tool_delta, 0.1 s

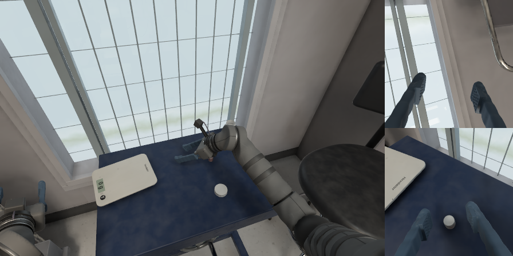R -39 619 556, -69 65 31, 41 0 91, 54. L -459 481 297, -58 33 74, -80 -37 -46, 72. Camera 1435, 0 65 76, 100 0 0

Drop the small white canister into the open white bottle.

R499499499501500500502 L500500500500500500500
